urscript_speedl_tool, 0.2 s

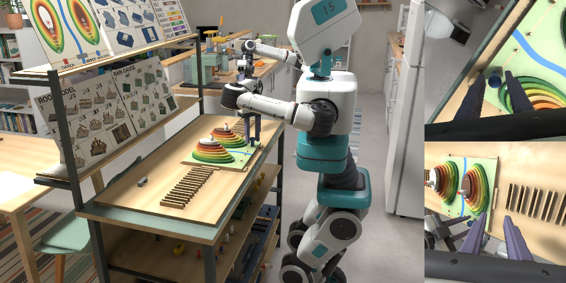R 122 502 1809, -18 86 -47, 32 50 80, 33. L 158 646 1598, 0 100 0, -92 0 -40, 38. Base. Camera 1574, -1 38 93, 100 4 0

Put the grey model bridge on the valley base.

speedl(in_tool([0.000, 0.000, 0.000, 0.00, 0.00, 0.00]), a=5) # right
rq_move(190) # right
speedl(in_tool([0.000, 0.001, -0.022, 0.00, 0.00, 0.00]), a=5) # left
rq_move(178) # left
set_base([0.000, 0.000, 0.00])
